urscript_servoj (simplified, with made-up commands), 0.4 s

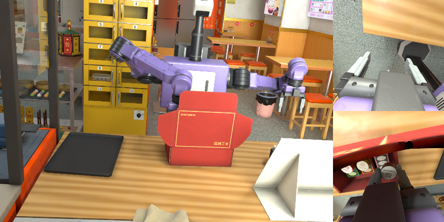R joints 127 28 57 98 -33 -89 79, 498 -108 122, 0 -1 -100, 5 -100 1, 43. L joints 115 121 96 135 -5 -164 90, 247 460 164, 0 1 -100, 0 -100 -1, 94. Torso joints 623. Base. Camera 1809 -247 650, -94 7 -32, 4 100 8
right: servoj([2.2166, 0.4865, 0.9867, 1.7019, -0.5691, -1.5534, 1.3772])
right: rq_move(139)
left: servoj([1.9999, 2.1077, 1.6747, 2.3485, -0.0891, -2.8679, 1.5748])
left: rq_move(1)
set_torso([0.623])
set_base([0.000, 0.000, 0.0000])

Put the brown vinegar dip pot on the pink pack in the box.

right: servoj([2.1134, 0.3923, 0.9731, 1.6898, -0.6785, -1.4094, 1.4014])
right: rq_move(157)
left: servoj([1.9979, 2.1071, 1.6779, 2.3481, -0.0867, -2.8675, 1.5752])
set_base([0.000, 0.000, -0.0001])
